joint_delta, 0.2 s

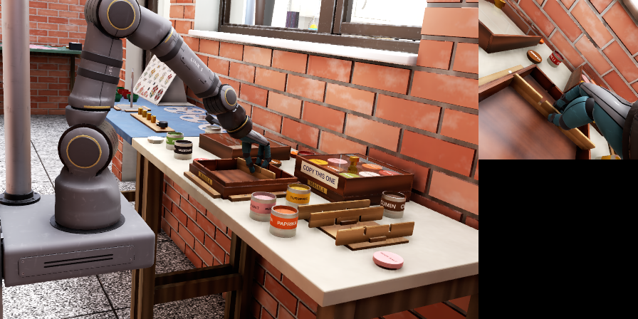R joints 22 1 30 128 -25 10 30, 483 61 838, 9 3 -100, 100 1 10, 1, tips 13 33 104, 18 46 106, 3 46 105. Torso joints 400. Base. Camera -149 -1016 1175, 46 85 -25, 89 -46 9

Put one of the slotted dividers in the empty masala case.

R477514478509396481601499t502510496i499493498m500497498 B500500500
